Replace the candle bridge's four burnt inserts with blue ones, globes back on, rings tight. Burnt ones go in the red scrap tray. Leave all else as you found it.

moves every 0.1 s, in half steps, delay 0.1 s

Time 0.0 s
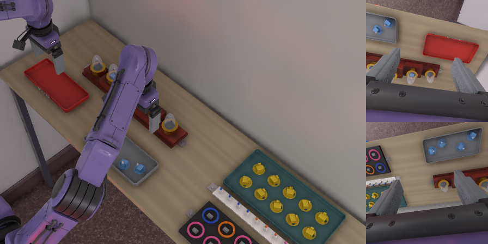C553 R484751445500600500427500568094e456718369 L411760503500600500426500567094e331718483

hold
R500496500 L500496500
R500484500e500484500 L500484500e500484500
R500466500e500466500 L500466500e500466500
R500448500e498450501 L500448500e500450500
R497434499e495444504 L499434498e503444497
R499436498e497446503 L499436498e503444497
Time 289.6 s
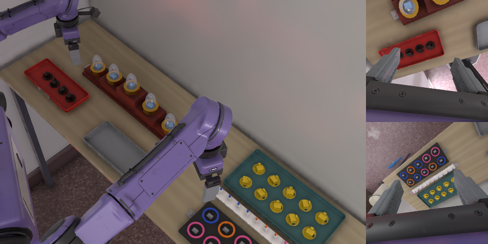C553 R521725384500600500465500594094e462693329 L424776531500600501526501404094e349758520

hold
hold
hold
hold
hold
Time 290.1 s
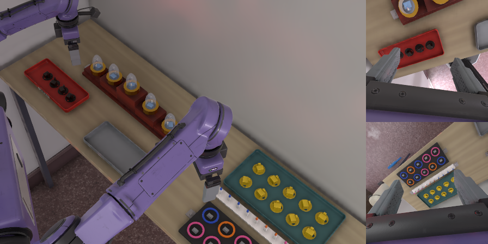C553 R521725384500600500465500594094e462693329 L424776531500600500526500404094e349758520

L500500500
hold
hold
hold
hold
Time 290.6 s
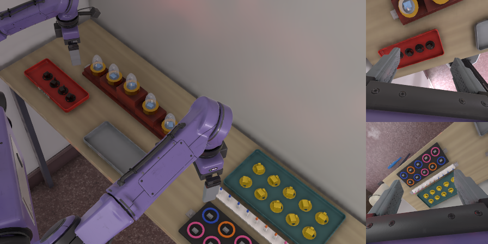C553 R521725384500600500465500594094e462693329 L424776531500600500526500404094e349758520

done
